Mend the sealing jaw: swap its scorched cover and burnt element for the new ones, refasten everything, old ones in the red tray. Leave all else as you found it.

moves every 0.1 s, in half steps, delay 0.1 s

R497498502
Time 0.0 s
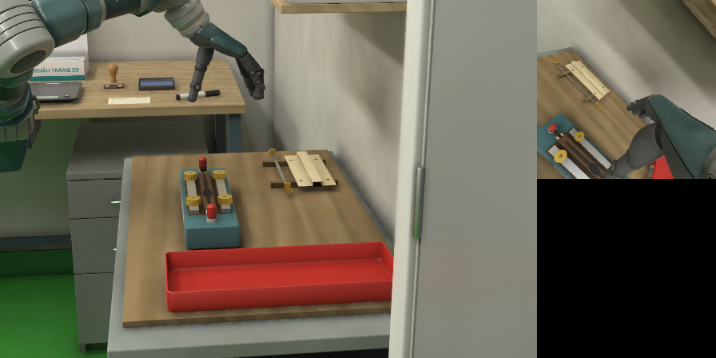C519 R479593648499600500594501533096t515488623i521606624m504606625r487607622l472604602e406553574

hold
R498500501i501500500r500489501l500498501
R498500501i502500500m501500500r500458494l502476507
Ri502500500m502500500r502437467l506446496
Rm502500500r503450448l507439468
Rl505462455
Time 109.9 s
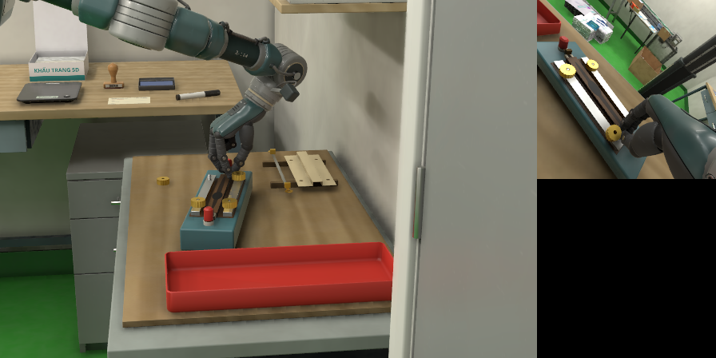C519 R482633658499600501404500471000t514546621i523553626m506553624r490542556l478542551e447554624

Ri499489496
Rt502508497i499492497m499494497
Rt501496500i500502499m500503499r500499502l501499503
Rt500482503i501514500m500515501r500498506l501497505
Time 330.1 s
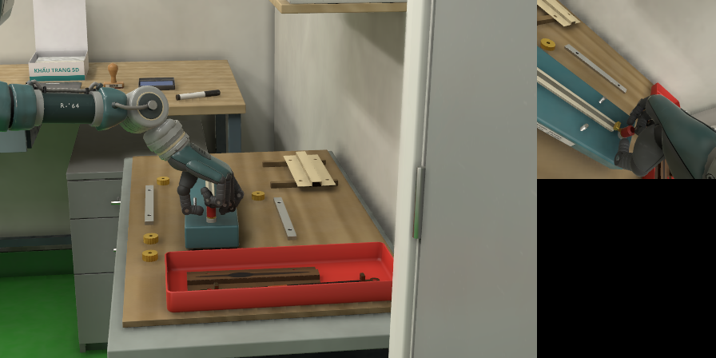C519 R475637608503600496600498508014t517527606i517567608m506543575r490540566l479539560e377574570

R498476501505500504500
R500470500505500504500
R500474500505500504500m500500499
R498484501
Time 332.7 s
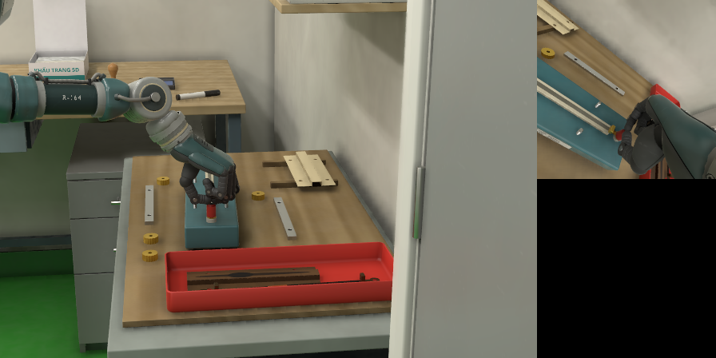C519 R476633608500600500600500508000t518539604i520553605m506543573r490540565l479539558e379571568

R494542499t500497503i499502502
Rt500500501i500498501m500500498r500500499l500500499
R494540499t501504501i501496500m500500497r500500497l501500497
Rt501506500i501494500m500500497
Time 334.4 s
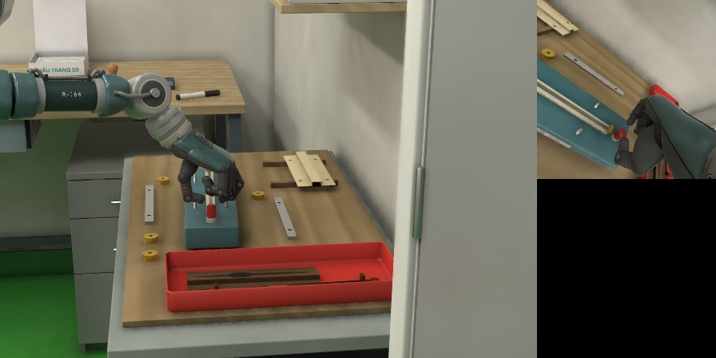C519 R475631608499600500600501508012t518528607i517566608m506543574r490540566l478539560e379570568

R498520501
R498526501
R498524501
R498516504
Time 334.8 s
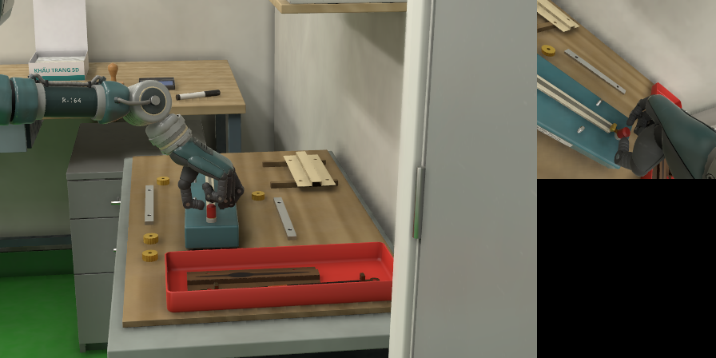C519 R475635607499600500600501508012t518528607i518566608m506543574r490540566l478539560e378572569

hold
hold
Rt500503500i500497500
Rt500505500i501495500
Ri501495500
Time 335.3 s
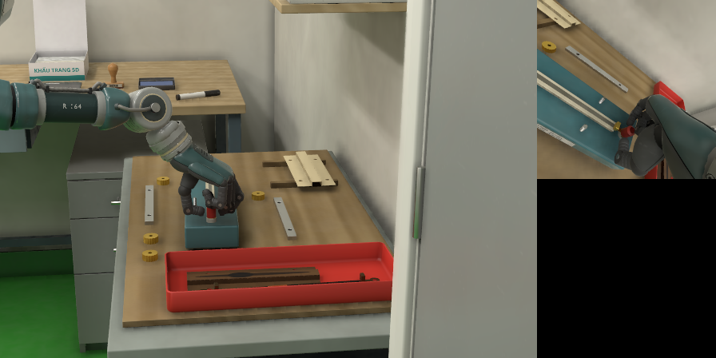C519 R475637608499600500600501508011t518529607i518565608m506543574r490540566l478539560e378573570

Ri501495500
Rt500502500i500495500
Rt500498499i500499499
Rt500499498i500498498m500500499r500500498l501500498
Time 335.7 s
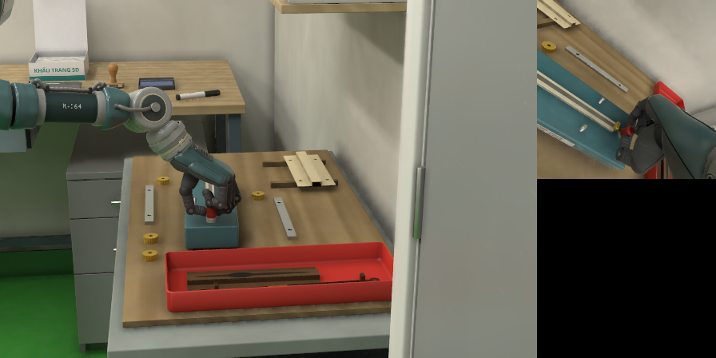C519 R476637608499600500600501508005t518532607i518560608m506543574r490540566l478539560e378573570

Rm500500497r500500497
Rt500502499i500497499r500500497l500500497
R497492502m500500497r500500497
R497488502m500500497r500501498l500500498
R498490501t500501500
Rr500501499l501501499
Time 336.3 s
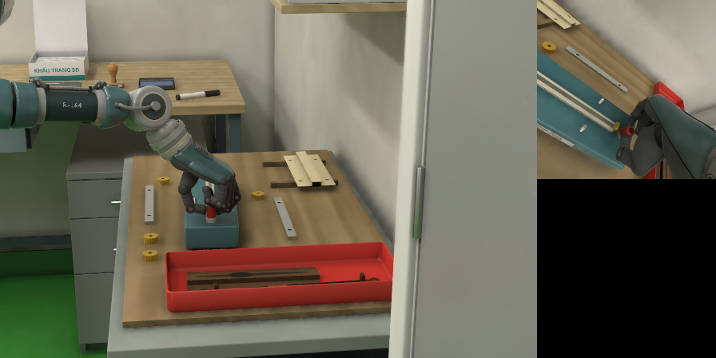C519 R475636608499600500600501508004t518532606i518560609m507543570r490540562l478539556e378573569

Ri501496498m500501499
hold
Ri501497498
Ri500499500m500499500
Rt500499500i500501500m500499501
Rt500498500i500502500
Rt500497500i500502500
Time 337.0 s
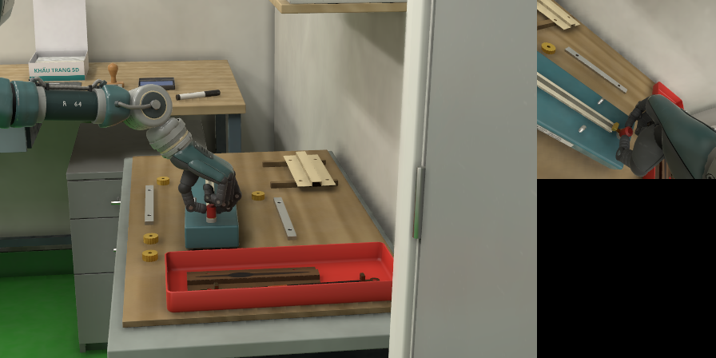C519 R476636608499600500600501508005t518532607i518560609m507543568r490541561l479540555e378572569

Rt500497500i499503500
Rt500495500i499506499m500500501r500500501l500499501
Rt499497500m500500503r500500502l500500502
Ri500503499m500500504r500499503l500500502
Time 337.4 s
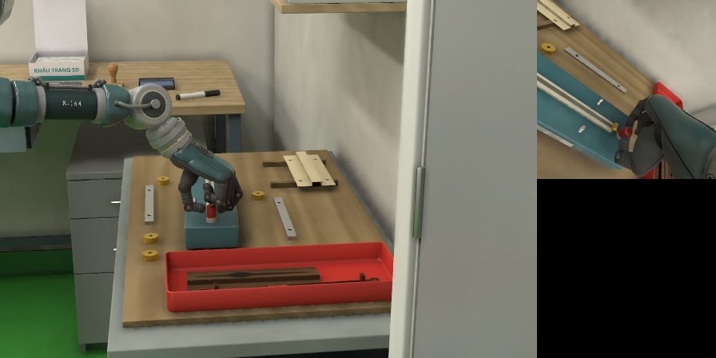C519 R476636608500600500600500508011t518528607i517564609m507543569r490541561l479540556e378572569

Rm500500504r500499503l500500502
R497496502r500500502
R497478502r500500502
R497460509l500499501
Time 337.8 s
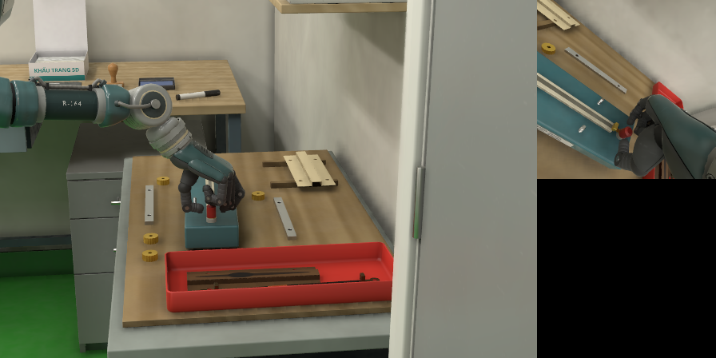C519 R475635608499600500600501508014t517526607i517567608m507543574r490540565l478540558e378572569

R496464541500498500500
R493480574
R489496600
R489502610
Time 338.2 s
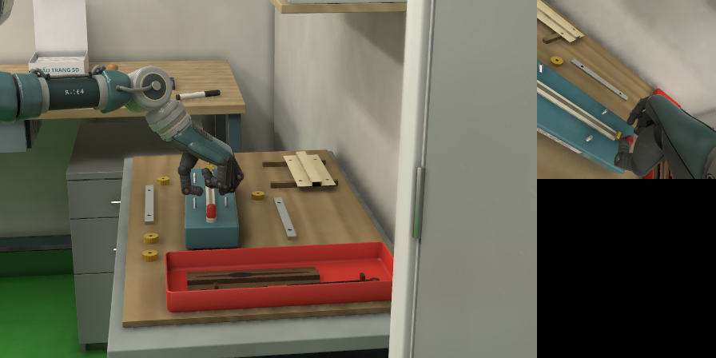C519 R475629615499600500600501509014t517526607i517567608m507543574r490540566l478539559e380574570

R489504615
R489502615500498500500
R486502614
R486504614
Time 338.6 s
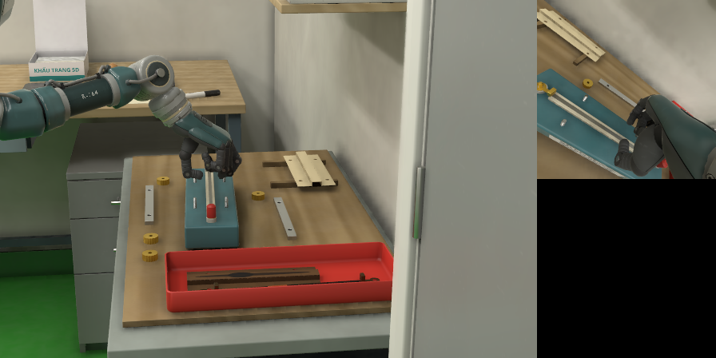C519 R473630639499600500600501510014t517526607i517567608m507543574r490540566l478539559e386588582

R487504616
R489504615500498500500
R488508613e529536577
R487512611
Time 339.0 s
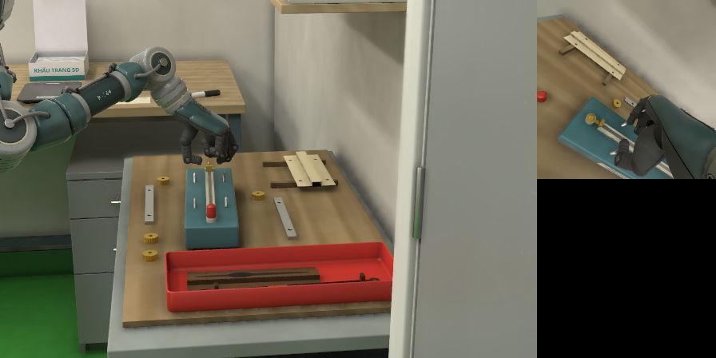C519 R471631663499600500599501510014t517526607i517567608m507543574r490540566l478539559e393599599

R487522609
R489532608502498499500
R489536600
R490536588
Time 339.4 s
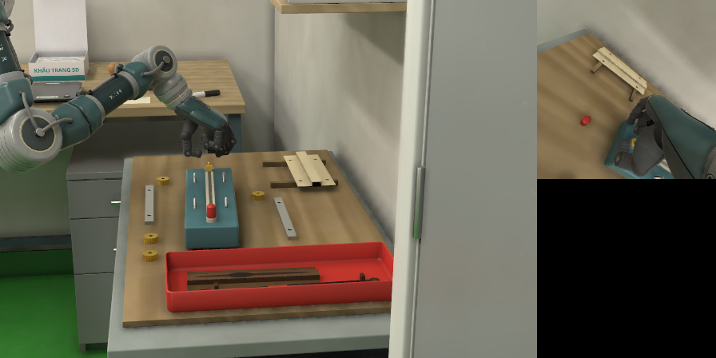C519 R469635686500600500599500511014t517526607i517567608m507543574r490540566l478539559e397606617

R492536560
R495532532
R498520511
R498506504
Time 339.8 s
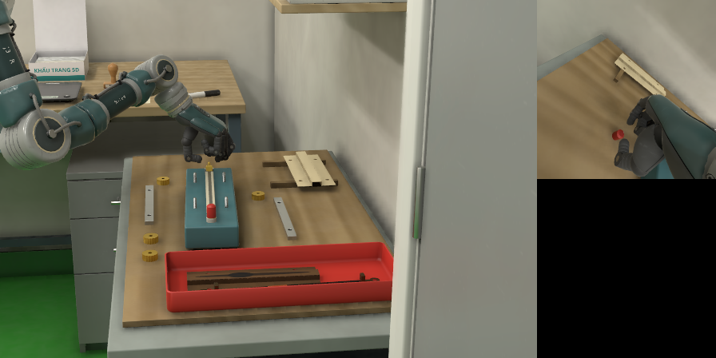C519 R468643699500600500599500511014t517526607i517567608m507543574r490540566l478539559e397608628

hold
hold
R497512499e503498493
R498524497
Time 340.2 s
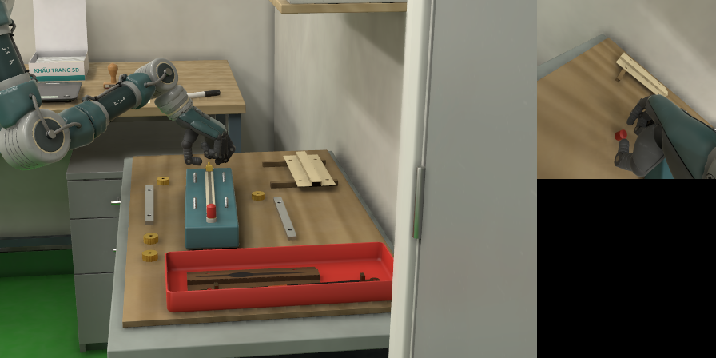C519 R468644699500600501599500511014t517526607i517567608m507543574r490540566l478539559e397608628

R499528498
R498526501
R497516502
hold
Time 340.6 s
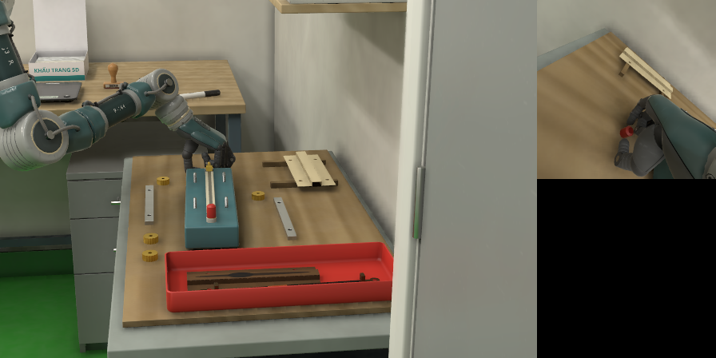C519 R468650699500600501599500511014t517526607i517567608m507543574r490540566l478539559e396609627

hold
Rt501503500i500497500
Rt501505500i501495500
hold
Rt500503500i500495500
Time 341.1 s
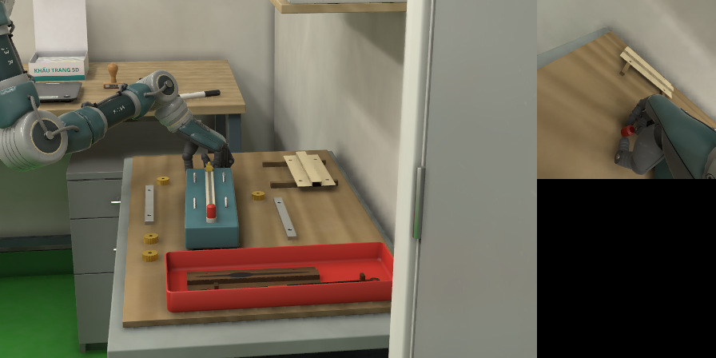C519 R468650699500600501599500511009t518530607i518564608m507543574r490540566l478539559e396609627

Ri500495500
Rt500502500i500495500
Rt500499500i500499500
Rt500501498i500498498r500500499
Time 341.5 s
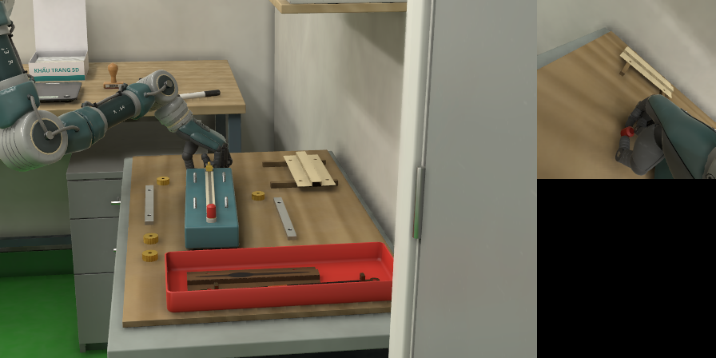C519 R468650699500600501599500511005t517531607i518559608m507543574r490540566l478539559e396609627

Rt501504497i501496497m500500497r500500497l501501498
Rt501505497i501495497
Rm500500497r500500497l501501497
R498494501t500505498i501494498m500500497r500500497
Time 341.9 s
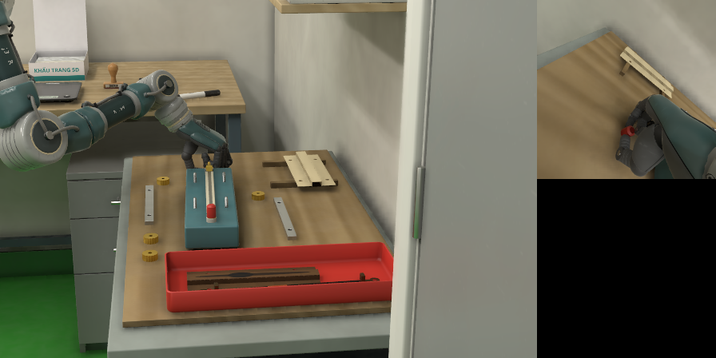C519 R468650699500600501599500511004t518533606i518559607m507543571r490540563l479540557e396609627

R498488501t500503499i501495499m500500497r500500497l500500498
R499482503t500501499i501497499m500500497r500500497l500500498
R498480501t500501499m500500497r500501498l500500498
R498474501m500501498
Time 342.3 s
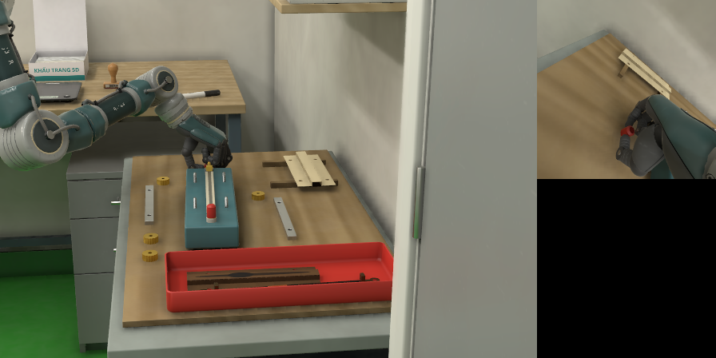C519 R468647699500600501599500511004t518533606i519559608m507543568r490540560l479540554e396609627

R498472501r499502499
R498482501
hold
R497498502
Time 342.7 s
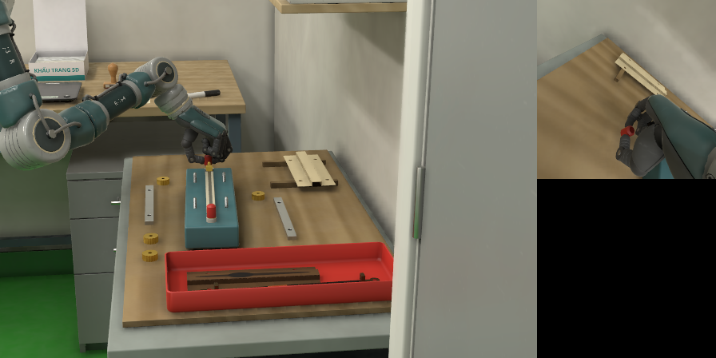C519 R468643699500600501599500511004t518533606i519559608m507544566r490542559l479540554e397608627

hold
R497496499
R501488483
R503476465499500498500
R504462440499502496500
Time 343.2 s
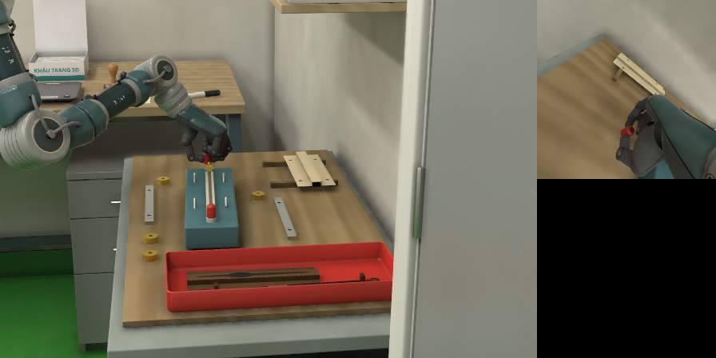C519 R468641696500600501599500511004t518533606i519559608m507544566r490542559l479540554e397608626

R504452426499504496500e496484436
R505452420499504496500e496480431
R505460427499502496500e493480438
R502486448501502497500e488486456
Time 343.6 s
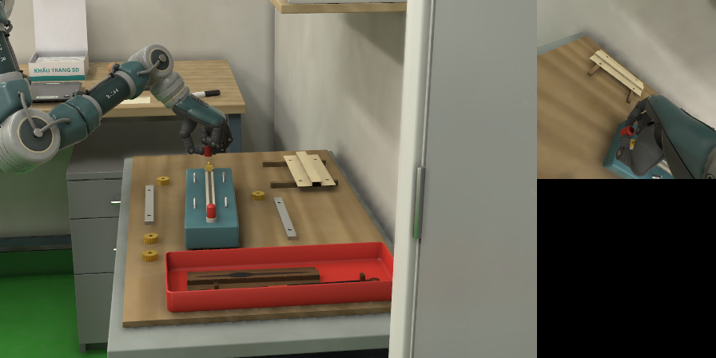C519 R469632681503600501600496509004t518533606i519559608m507544566r490542559l479540554e396605614

R501510473
R499514491
hold
R498500501
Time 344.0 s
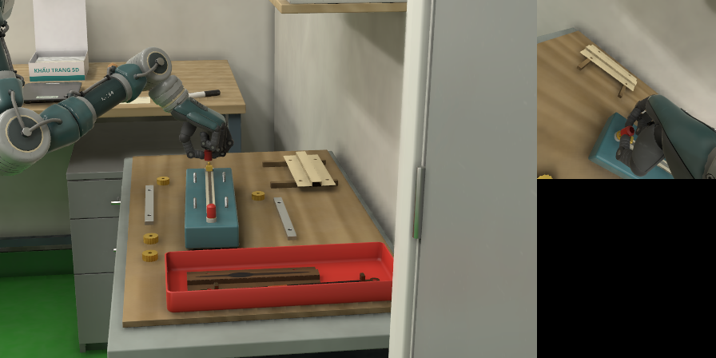C519 R470633675504600501600496509004t518533606i519559608m507544566r490542559l479540554e394603608

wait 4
R498500501498500501500
R498506501
R498512501
R498514501
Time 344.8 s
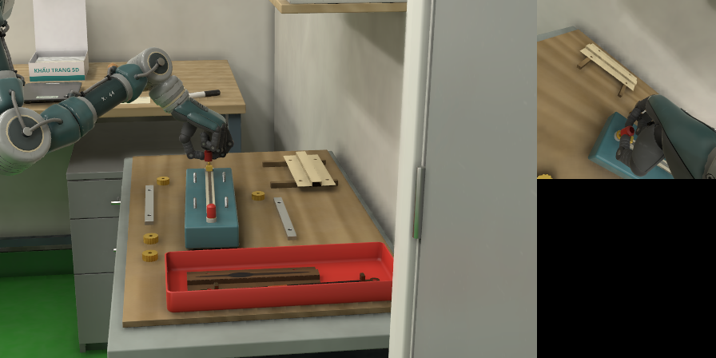C519 R470633675504600500600496509004t518533606i519559608m507544566r490542559l479540554e394603608

R498514501
hold
hold
R497500502
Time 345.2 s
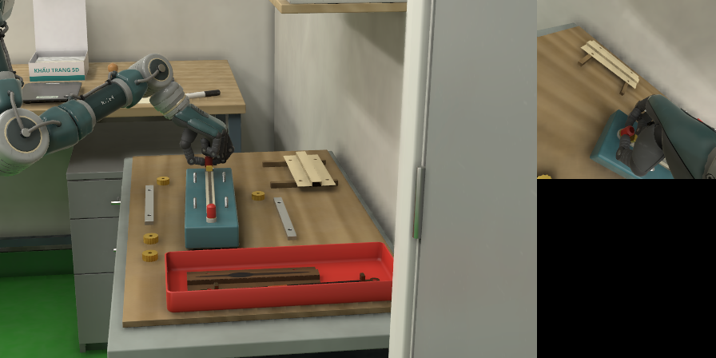C519 R470636675504600500600496509004t518533606i519559608m507544566r490542559l479540554e393603608

hold
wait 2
Rt501500500i500498499
Rt500499500i500499500
Ri500501500
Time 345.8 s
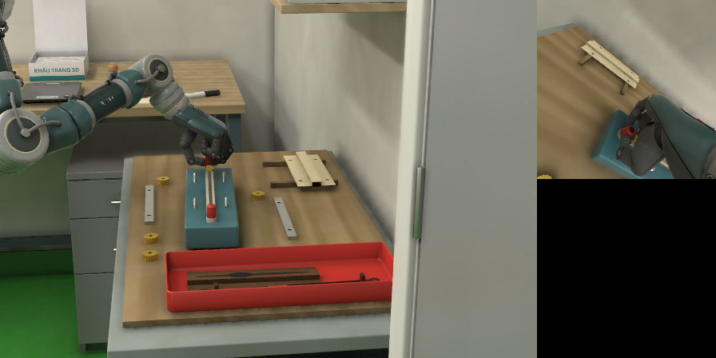C519 R470636675504600500600496509004t518533606i519560608m507544566r490542559l479540554e393604608

Rt500498500i500502500
Rt500498500i500502500
Rt500497500i500503500
Rt499496500i499505500m500500503r500500502l500500502
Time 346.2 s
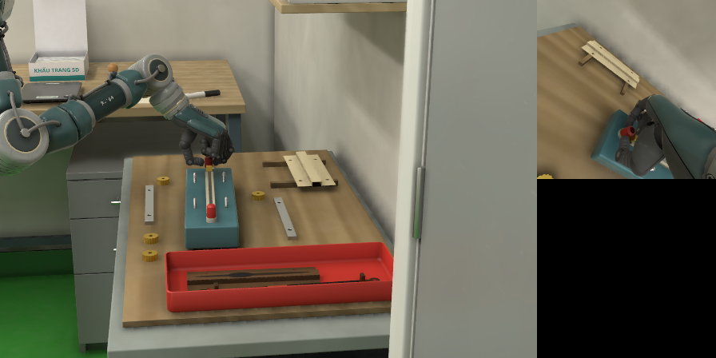C519 R470636675504600500600496509008t518530606i519562608m507544566r490542559l479540554e393604608

Rm500499505r500500503
Rt500498500m500500506r500501504
Rm500500505r500500502l500500502
Rr500500502
